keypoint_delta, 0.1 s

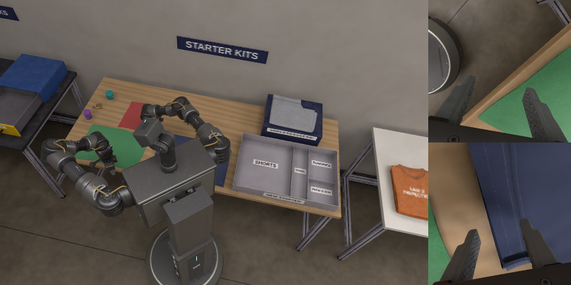R -282 1633 1163, 13 99 -3, 97 -13 -20, 50. L -525 1578 926, -2 100 7, -36 -7 93, 60. Base. Camera 1681, 4 81 58, 100 -5 0

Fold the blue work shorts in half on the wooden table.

R504509501498500501498501501 L500500500 B500500500
